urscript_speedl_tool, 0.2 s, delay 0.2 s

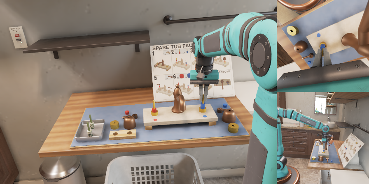R 235 489 900, 0 100 0, -98 0 17, 7. Camera 1364, -4 44 90, 100 9 0

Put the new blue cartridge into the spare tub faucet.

speedl(in_tool([0.000, 0.000, 0.005, 0.00, 0.00, 0.00]), a=5)
rq_move(255)
